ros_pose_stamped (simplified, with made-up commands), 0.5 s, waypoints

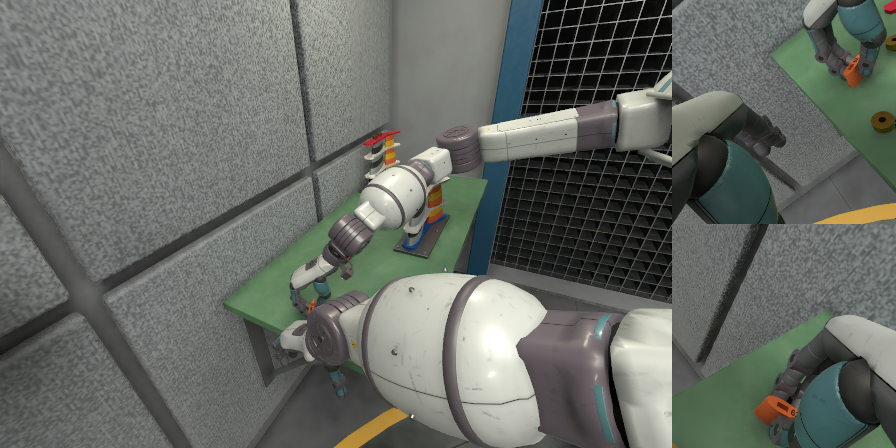R 929 -122 824, 0 0 -100, 100 -8 0, 7, tips 22 46 152, 33 74 154, 9 72 153. L 899 95 863, -1 0 -100, -83 56 1, 119, tips 21 14 152, 34 -128 154, 9 -130 155. Base. Camera 787 480 1422, 8 -87 -49, -100 -5 -8
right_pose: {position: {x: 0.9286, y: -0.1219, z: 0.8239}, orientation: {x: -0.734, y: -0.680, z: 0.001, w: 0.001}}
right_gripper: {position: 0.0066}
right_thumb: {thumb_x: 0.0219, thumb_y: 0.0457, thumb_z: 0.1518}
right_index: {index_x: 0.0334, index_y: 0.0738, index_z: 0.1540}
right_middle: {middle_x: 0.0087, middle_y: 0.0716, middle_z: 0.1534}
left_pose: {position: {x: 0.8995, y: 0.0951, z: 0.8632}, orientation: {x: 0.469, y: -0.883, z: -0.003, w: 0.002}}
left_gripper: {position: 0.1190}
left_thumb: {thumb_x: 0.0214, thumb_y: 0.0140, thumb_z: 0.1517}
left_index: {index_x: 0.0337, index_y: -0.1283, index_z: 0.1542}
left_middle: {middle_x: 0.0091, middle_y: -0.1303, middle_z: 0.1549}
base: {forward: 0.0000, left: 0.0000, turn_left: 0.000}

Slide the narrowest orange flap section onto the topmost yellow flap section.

right_pose: {position: {x: 0.8969, y: -0.1631, z: 0.8781}, orientation: {x: -0.762, y: -0.647, z: 0.000, w: 0.001}}
right_gripper: {position: 0.0000}
right_thumb: {thumb_x: 0.0258, thumb_y: 0.0769, thumb_z: 0.1383}
right_index: {index_x: 0.0305, index_y: 0.0558, index_z: 0.1470}
right_middle: {middle_x: 0.0075, middle_y: 0.0559, middle_z: 0.1455}
left_thumb: {thumb_x: 0.0219, thumb_y: 0.0142, thumb_z: 0.1523}
left_index: {index_x: 0.0338, index_y: -0.1298, index_z: 0.1540}
left_middle: {middle_x: 0.0090, middle_y: -0.1308, middle_z: 0.1549}
base: {forward: 0.0000, left: 0.0001, turn_left: 0.000}
